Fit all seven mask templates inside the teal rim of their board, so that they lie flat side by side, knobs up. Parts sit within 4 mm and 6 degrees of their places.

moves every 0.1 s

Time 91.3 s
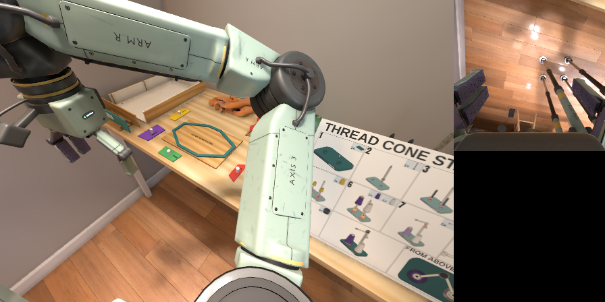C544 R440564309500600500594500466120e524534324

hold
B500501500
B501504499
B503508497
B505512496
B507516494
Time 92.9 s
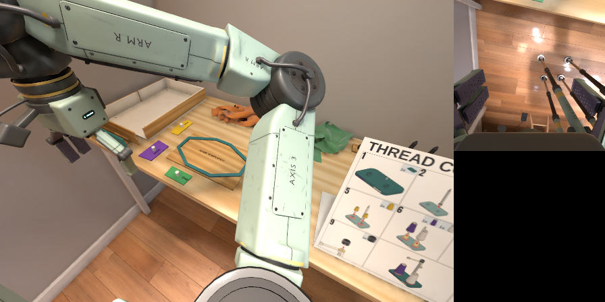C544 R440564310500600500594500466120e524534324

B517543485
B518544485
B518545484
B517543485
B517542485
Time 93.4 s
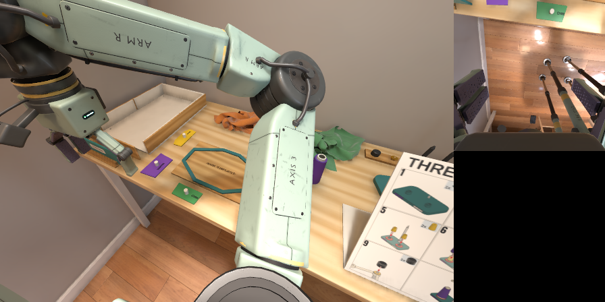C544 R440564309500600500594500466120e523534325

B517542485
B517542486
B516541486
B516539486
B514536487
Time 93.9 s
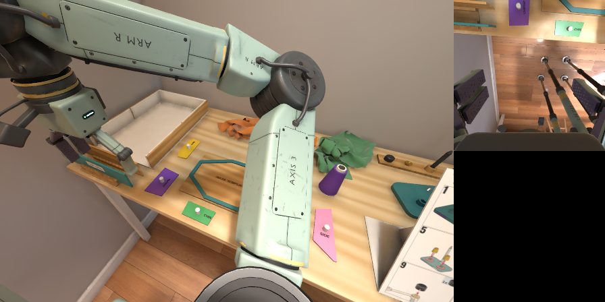C544 R440564309500600500594500466120e524534324

B513534489
B512532489
B511528490
B510524492
B509521493
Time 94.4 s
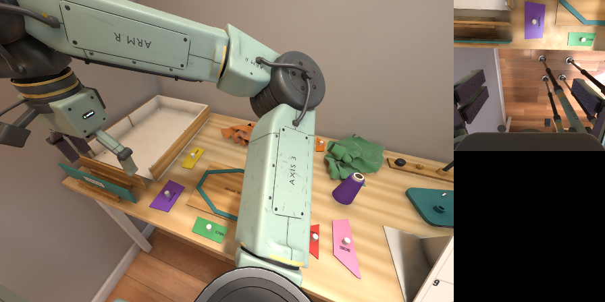C544 R440564310500600500594500466120e524534324

B507518494
B506516494
B504512496
B503507497
B501503499
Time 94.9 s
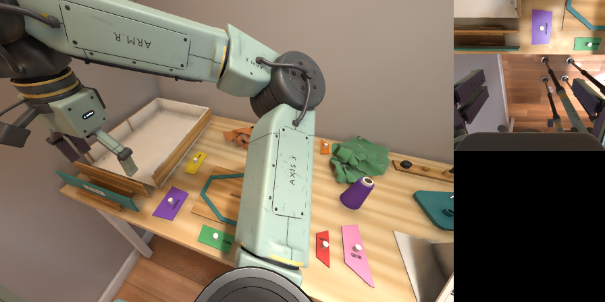C544 R440564309500600500594500466120e524534324

hold
hold
hold
hold
R505500502500502500460
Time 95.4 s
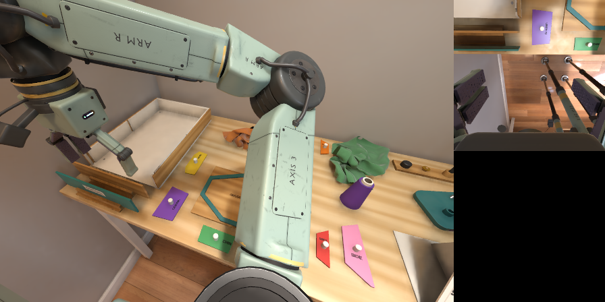C544 R440564310500600500594500466120e524534324

R512500505500504500460
R524501509500507500460
R534501513500511500460
R543501515500514500460
R549501516500516500460
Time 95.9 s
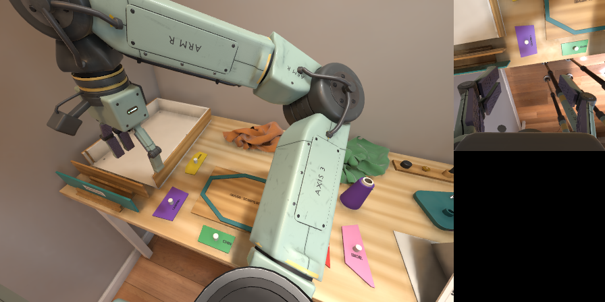C544 R455565315500600500587501451089e539537321

R551501515500517500460
R552501514499517499460
R553501512499517499460e545503467
R552501510500517499466e544496459
R552501508500517499500e540499458
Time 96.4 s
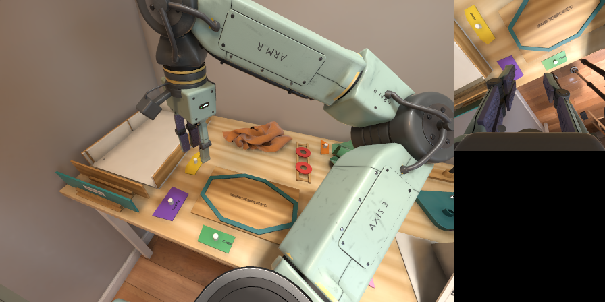C544 R486565323499600500565500424039e564541305

R552501507500517499500e536497453
R552501505500517499500e532499453
R554500503500517499500e529498450
R554501502500517500500e524498449
R553501500500517499500e520502454
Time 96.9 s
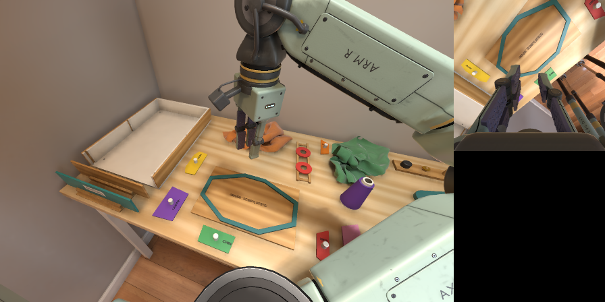C544 R512566325499600500540500408028e581540279

R553501498500517499500e516501453
R553501497500517499500e511497451
R551501495500516499500e509501458
R550501494500515499500e505499459
R543501494500513500500e500493462
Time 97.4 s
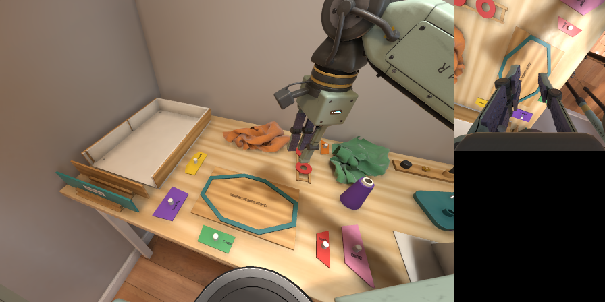C544 R543567322499600500508500400028e588541254

R533500495500511499500e499495472
R522500496500507499500e500500485
R513501498500504499500
R506500499
hold
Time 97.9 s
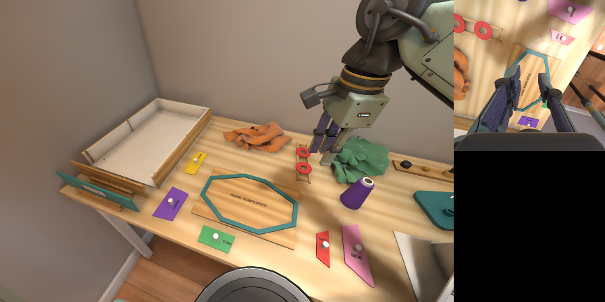C544 R552567321500600500498500400028e588540246

R500500500500500500500
hold
R500501499
R501504497
R502509494
R504517487
R507525481e501509472
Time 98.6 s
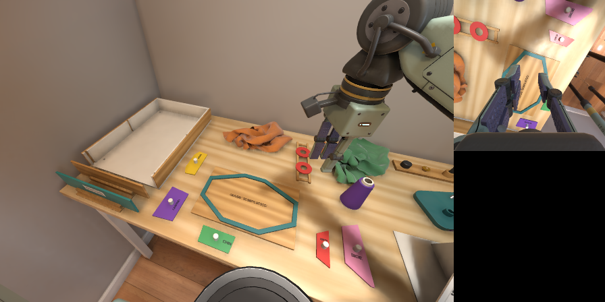C544 R552570319500600500498500400028e589543242

R509533476e498507461
R510538472e498513458
R510540470e494512456
R510539471e493514458
R509537471e494521463
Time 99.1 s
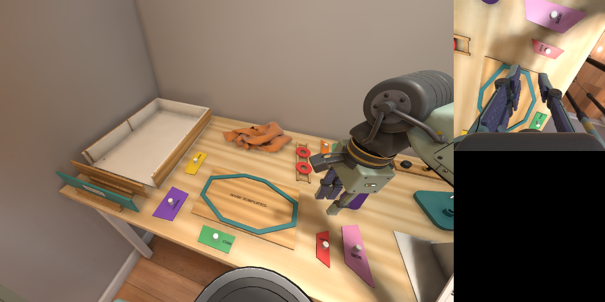C544 R558591303500600500498500400027e587550220

R509535474e495526467
R508530479
R506526483
R503518490
R501511496
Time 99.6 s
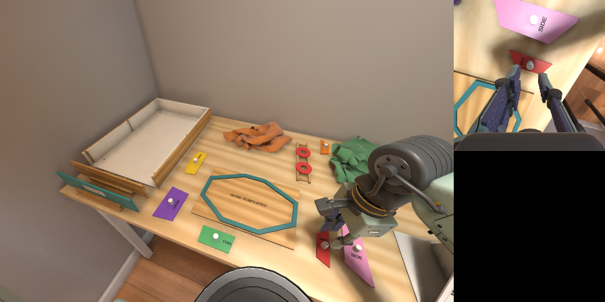C544 R561606293500600500498500400028e584561206

R500505500
hold
hold
hold
R502507500
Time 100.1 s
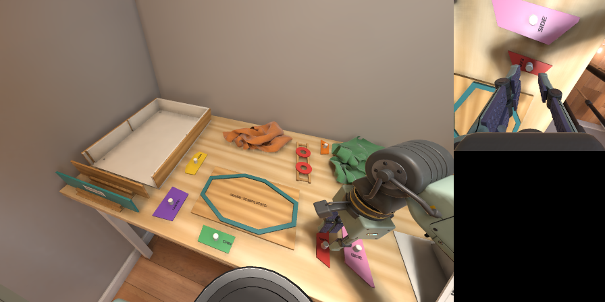C544 R562608293500600500498500400028e585562206

R503516501
R502522501
R501523500
R501518500
R501511500
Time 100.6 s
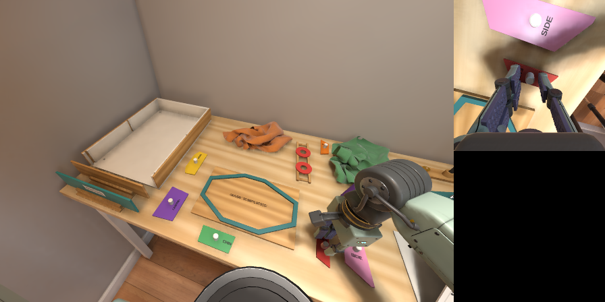C544 R563619293500600500498500400027e585567206

R500505500
hold
hold
R500500500500500500472
hold
hold
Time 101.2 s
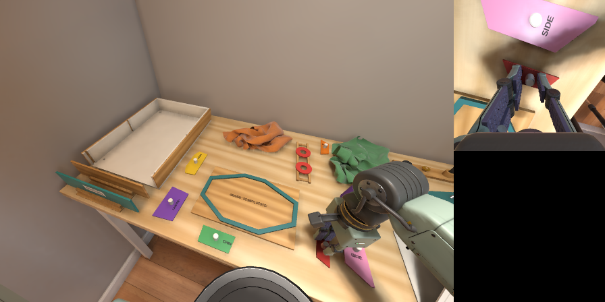C544 R563620293500600500498500400020e585568206

hold
hold
hold
hold
hold
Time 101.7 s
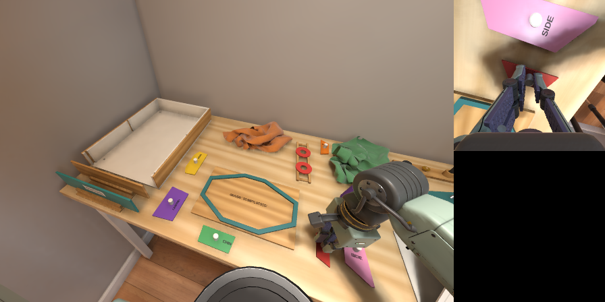C544 R563620293500600500498500400012e585568206

R500499500
R500494500
R500488500500502500500
R498482503500513500500
R494479507500525500500
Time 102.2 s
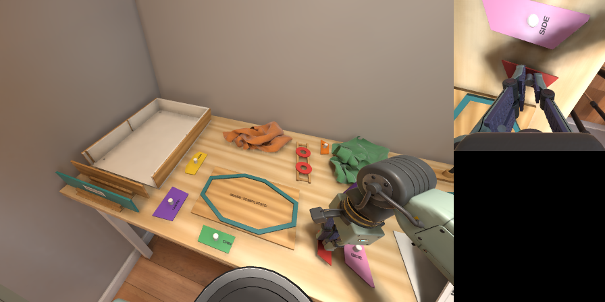C544 R562615293500600500490500401012e585565206

R492481510500535500500
R491487511500541500500
R490492512500544500500e496468511
R490494512500545500500e494467511
R491496511501544501500e499485512
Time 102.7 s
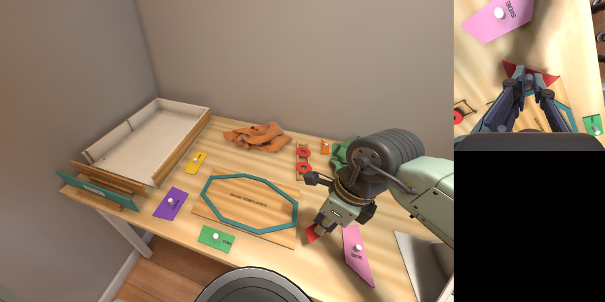C544 R557608299501600499424500435012e584547213

R490497512501545501500e504495514
R490499512500545500500e507500517
R490499512500546500500e507502520
R491500512500545500500e506500517
R491500512500545500500e506501518
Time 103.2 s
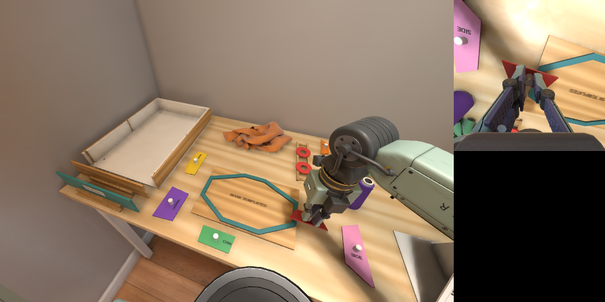C544 R552607306500600500401500513012e586546222

R490500512501545500500e506504518
R490500512501545500500e505502518
R490500512500546500500e506503520
R490501511500545500500e502498520
R490502511500544500500e503500518
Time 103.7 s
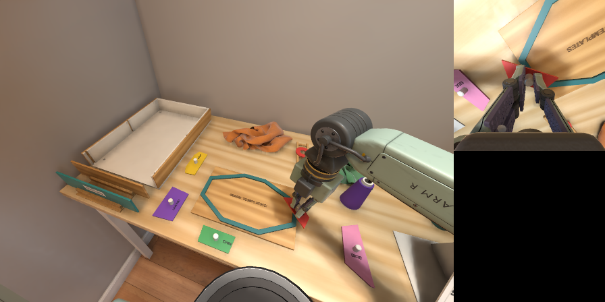C544 R546607312500600500445500584012e589547233

R491501511500541500500e502498516
R493502510500536500500e501497514
R494503507500528500500e503505512
R496505504501517500500e504509508
R499507502
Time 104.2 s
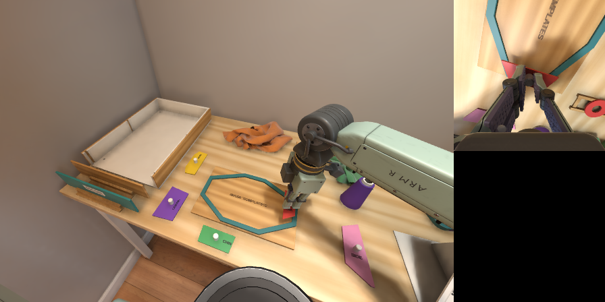C544 R543609317500600500500500600012e590548240

R500505500500501500500
hold
R500500500
hold
R500501500
R499506500500501500500
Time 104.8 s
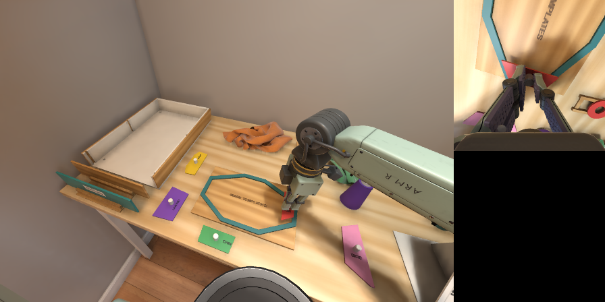C544 R543611317500600500501500600012e591549240

R498511500
R498512500
R499511499
R500509500
R501507500
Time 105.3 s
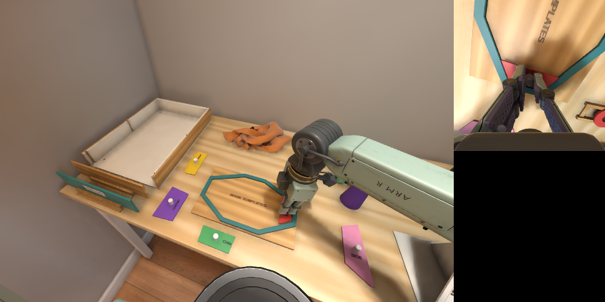C544 R542617317500600500502500600012e591551241

R502504500
R503502499
R502501499
hold
hold
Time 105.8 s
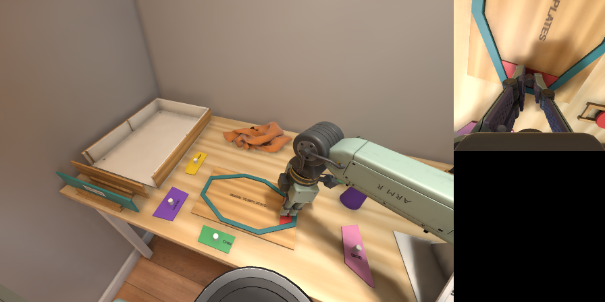C544 R543618316500600500502500600012e592551240

R500500500500501500516
hold
hold
hold
hold
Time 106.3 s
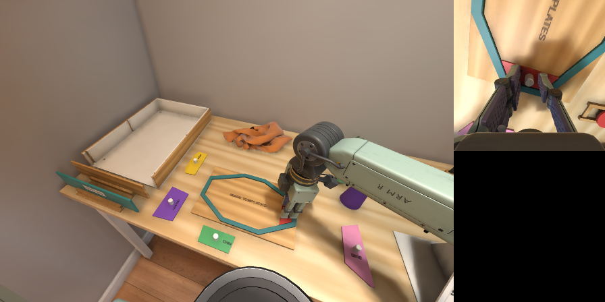C544 R543618316500600500503500600028e592551240

hold
R500497500
R500491500
R502483505
R505474513500501500500
R510473525500503500500
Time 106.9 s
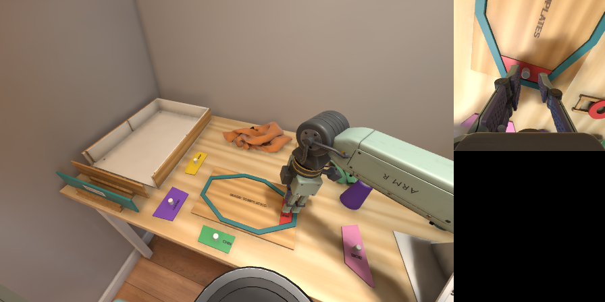C544 R544611319500600500503500600028e591548241

R515478539500504500500
R520485547499505500500e498496537
R523492548500506500500
R525496548501506500500
R528498547501506500500
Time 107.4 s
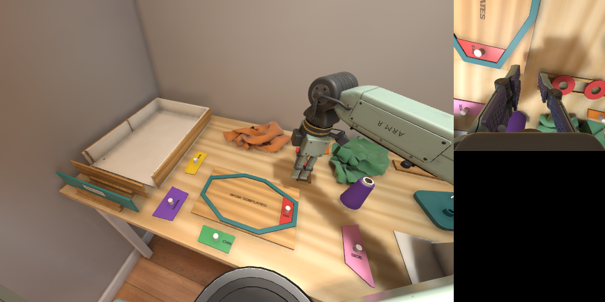C544 R555602342499600500513501599028e589545259

R531500546500506499500
R533501544501506499500
R534501542501506499500
R537501541501506499500
R539502539501506499500
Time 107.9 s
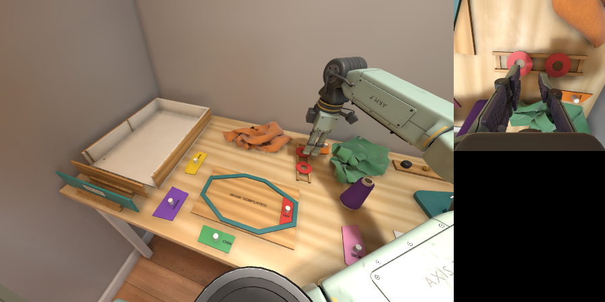C544 R573602366499600499524501597028e585548278

R541502537501506499500
R542503534501506499500
R543505532501505499500
R539508528501505499500
R532510521501504498500
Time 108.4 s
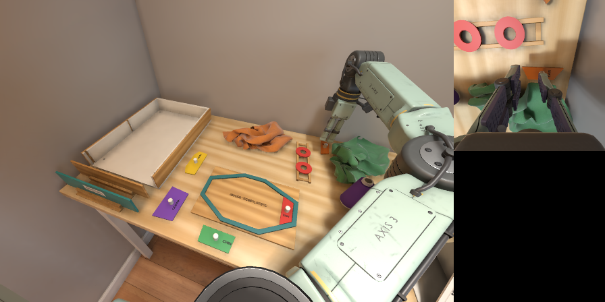C544 R593603383498600499533501594028e577554297

R523512514501503498500
R511512506
R504510502
hold
hold
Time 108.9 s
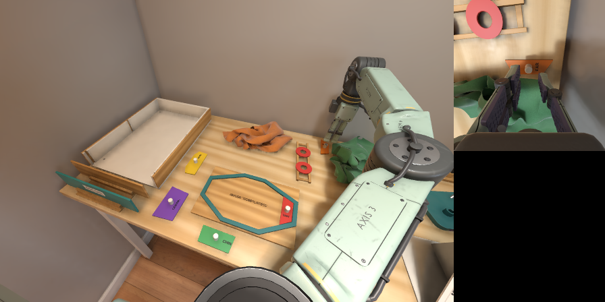C544 R600609388500600500536500593028e574558302

hold
R499507499
R498515499
R499522500
R499522500
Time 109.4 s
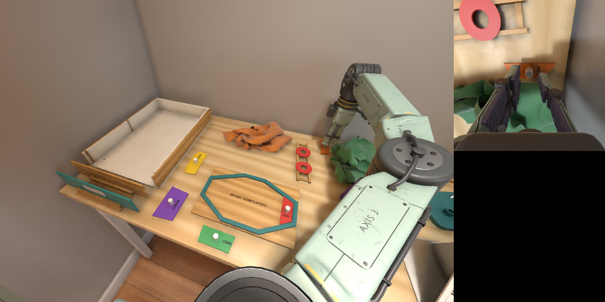C544 R600613388500600500536500593028e576560301

R499517500
R500510500
R500505500
hold
hold
R500500500500500500472
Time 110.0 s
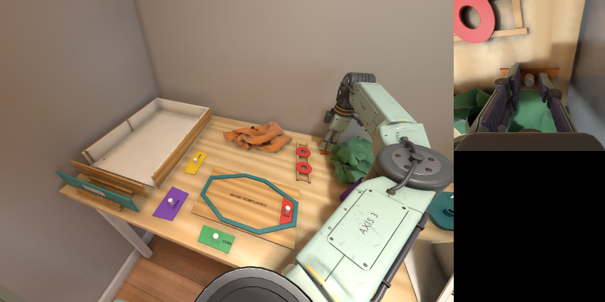C544 R600620388500600500536500593028e577562301

hold
hold
hold
hold
hold
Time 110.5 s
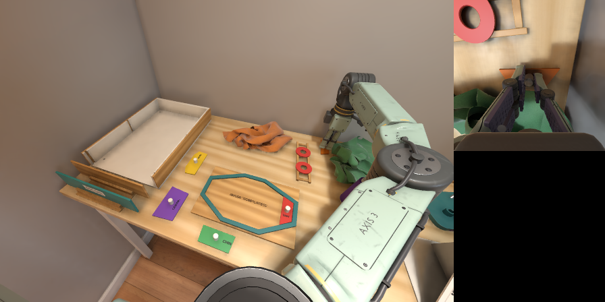C544 R600620388500600500536500593012e577562301

hold
hold
R500499500
R500494500
R499487500
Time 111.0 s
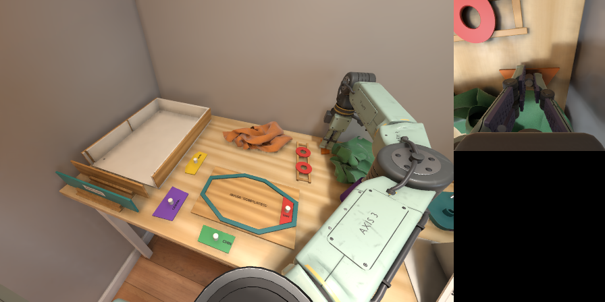C544 R600619388500600500536500593011e577562301

R496474498500497500500
R492465496500492500500
R480462490500483500500
R467468485499474500500
R458479480499466500500
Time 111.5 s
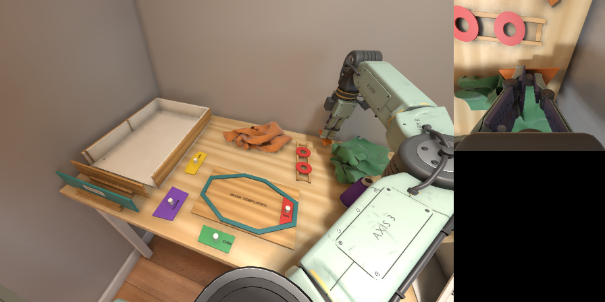C544 R591602384501600501512499599011e578552295

R453491478499461501500e513496475
R450498477499459501500e512500478
R449500477499459501500
R449500477499459501500
R449500477499459501500
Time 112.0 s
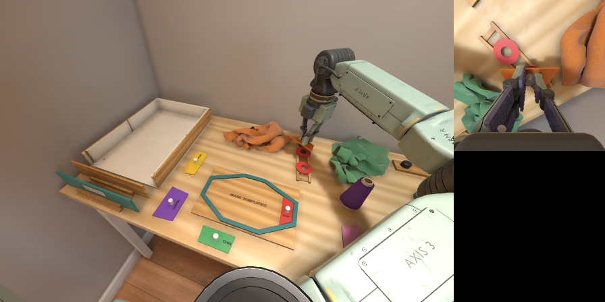C544 R565599371501600501441500581011e583550284

R450501477499459501500
R450501477499459501500
R449500477499459501500
R448500477499459501500
R449501477499459501500
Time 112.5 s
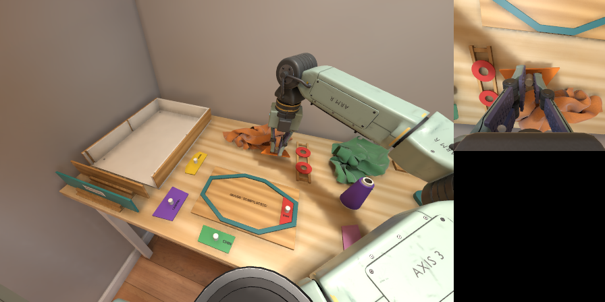C544 R537599359501600501401501517011e584551283

R450501477499459501500
R449501477499458501500e495510517
R448500476499458501500e492509521
R449500477499459501500e489508524
R450501477500459501500
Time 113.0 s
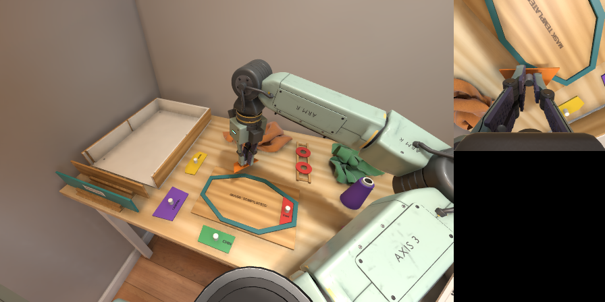C544 R510599346501600500418501443011e580555292

R452506478500461501500
R454511479499464500500
R465518484499472500500
R478522490500482501500
R490519495500492501500
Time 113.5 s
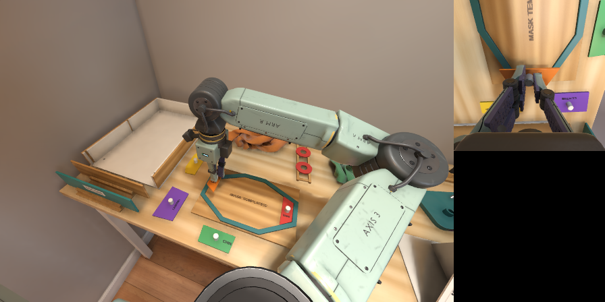C544 R490607336501600500462500407011e573560305

R497514499
R499507500
R500502500
hold
hold
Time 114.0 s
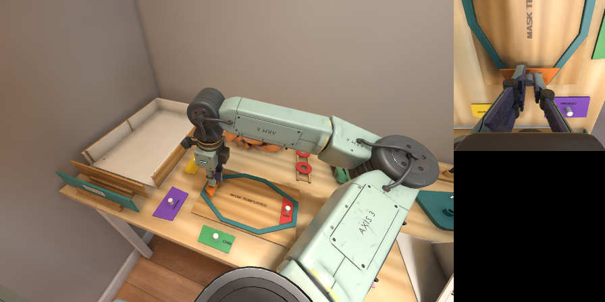C544 R489610336500600500464500407011e573562305

R501505500500499500500
R501511500500498500500
R500513500
R500511500
R500509500
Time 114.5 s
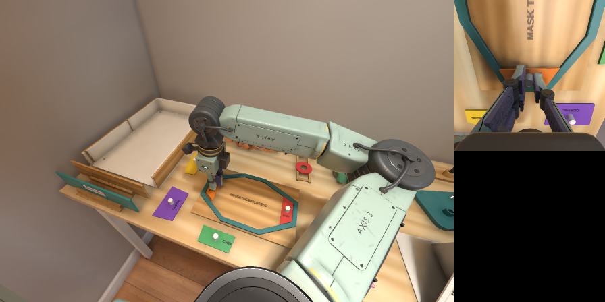C544 R489616336500600500466500406011e573564305

R500506500
R499504501
R497503501
hold
hold
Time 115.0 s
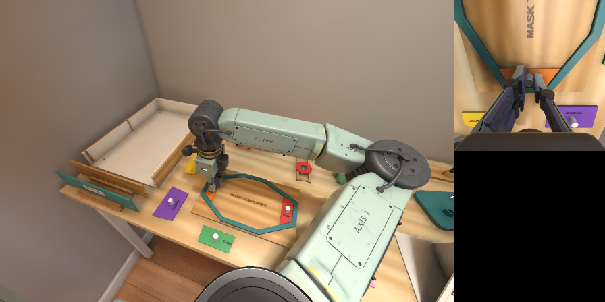C544 R488618336500600500466500406011e573565306

hold
R500500500500500500516
hold
hold
hold
hold
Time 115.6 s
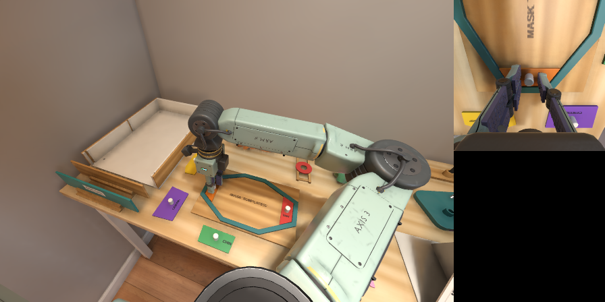C544 R488618336500600500466500406026e573565306

hold
R500497500
R500491500
R505485498500498500500
R515479493500496500500
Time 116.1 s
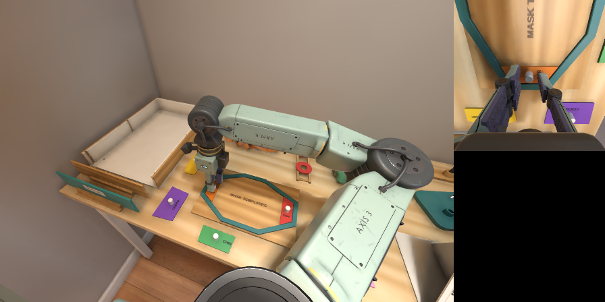C544 R489614336500600500467500406027e573563305

R527479487500493500500e521490471
R539484482500490500500e527489457
R545491479499488500500e530496449
R548495477499487500500e528495441
R547498476499487500500e524501441
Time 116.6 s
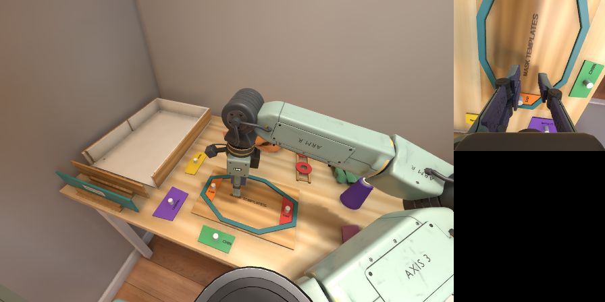C544 R509606326500600500485500401027e587560281

R547499477500487499500e520503439
R548500477500487499500e515500435
R548500477499488500500e508495433
R548500477499488500500e503500436
R548501477499487499500e498497437
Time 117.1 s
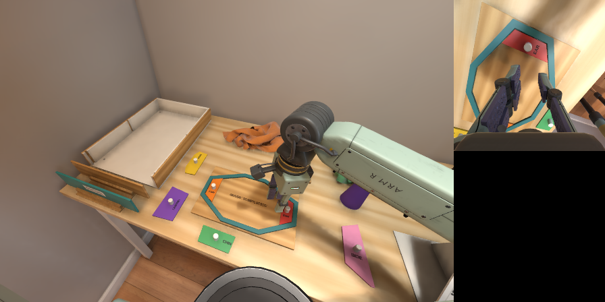C544 R536606314499600500509500400027e594561246

R547500477500487499500e494501442
R548500477500487499500e490500443
R547500478500487500500e487501452
R548500478499487499500e485497455
R547500478499488499500e485498460
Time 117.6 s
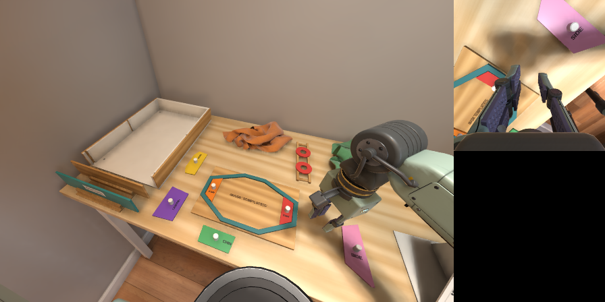C544 R559606302499600500531501405027e589561216

R545501478500488499500e482492465
R541501481500489499500e485495471
R534501484500491499500
R523503489499494499500
R511506495499497499500
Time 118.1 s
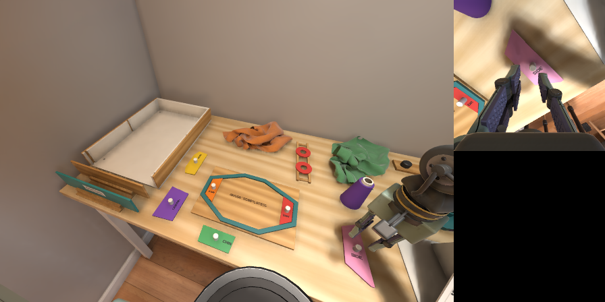C544 R582607291500600500549500413027e582561202

R504506499
R500504500500499500500
hold
hold
hold
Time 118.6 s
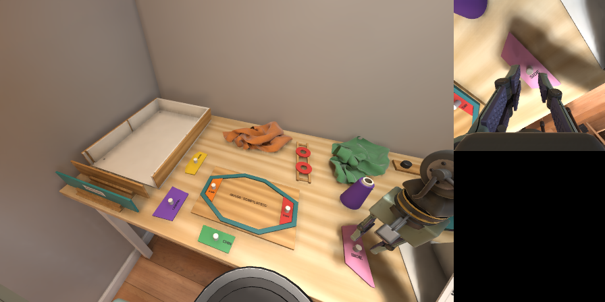C544 R583609291500600500551500414027e582563202

R500507500
R499515500
R499520500
R499521499
R500517499
